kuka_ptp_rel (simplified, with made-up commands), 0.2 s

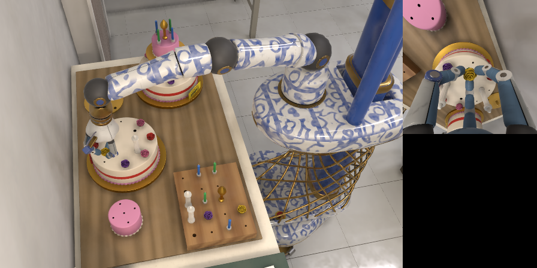R joints -17 65 -21 41 20 70 62, 719 111 170, 11 0 -99, 51 -86 6, 21, tips 0 -19 146, 16 9 146, -16 9 146. Torso joints 534. Base. Camera 580 899 1217, -12 -60 -79, -98 19 0

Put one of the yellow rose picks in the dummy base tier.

PTP_REL {A1 1.16, A2 3.46, A3 -0.49, A4 -5.23, A5 0.30, A6 1.59, A7 3.65}
GRIP(6.1)
